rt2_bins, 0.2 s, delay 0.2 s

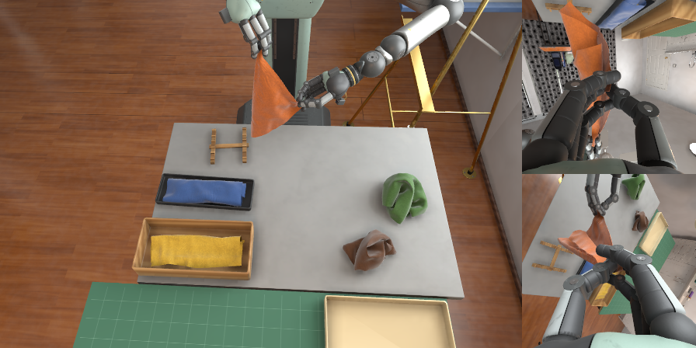R 596 -59 1193, 36 42 -84, 65 53 54, 0, tips 0 2 142, 23 -7 143, 0 15 149, -23 -4 143. L 612 60 1012, 42 -87 -27, 91 39 14, 0, tips 0 4 144, 23 6 143, 0 -9 150, -23 6 143. Base. Camera 1421 11 1870, -54 -6 -84, -5 100 -4

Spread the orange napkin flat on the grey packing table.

0 126 127 125 117 119 151 255 128 128 128 128 128 128 128 128 128 128 128 128 126 134 131 137 128 127 255 128 128 128 128 128 128 128 128 128 128 128 128 128 128 128
